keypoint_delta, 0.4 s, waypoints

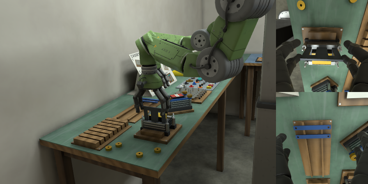R 61 352 1321, 1 100 0, 86 -1 -50, 126, tips 18 -81 142, 18 81 142, -18 81 142, -18 -82 142. L 30 342 904, 1 100 0, -86 0 51, 90, tips 18 53 147, 18 -53 147, -18 -54 146, -18 53 146. Base. Camera 464, -2 28 96, 100 7 0

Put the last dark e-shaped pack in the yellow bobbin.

R488526538499499502499501502t500502501i500493503m500493503r500507503 L486510476499501499500501499t500500500i500500500m500512501r500489500 B500500500
